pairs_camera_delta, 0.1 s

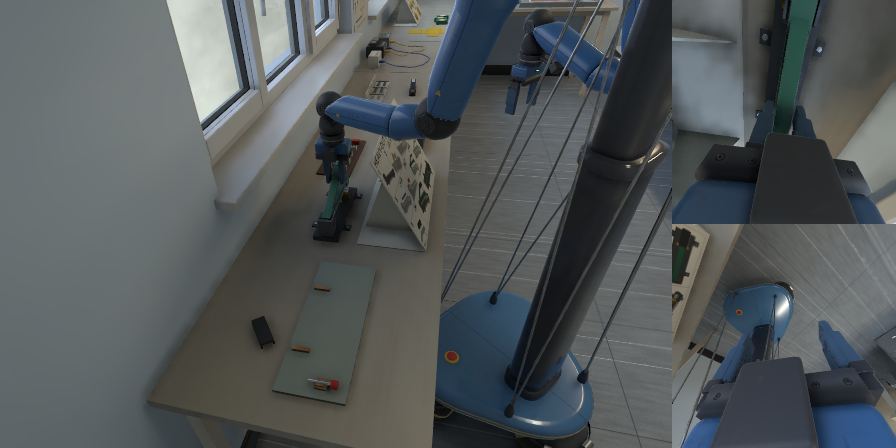R 556 -357 1238, 6 79 61, 81 -40 44, 94. L -1 -136 1225, 7 79 61, -97 -10 23, 30. Base. Camera 1501, -6 -79 -61

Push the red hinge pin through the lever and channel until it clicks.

R: position x=+0 y=+0 z=+0 | L: position x=-1 y=-7 z=-5 | base forward=+0 left=+0 turn_left=+0.0
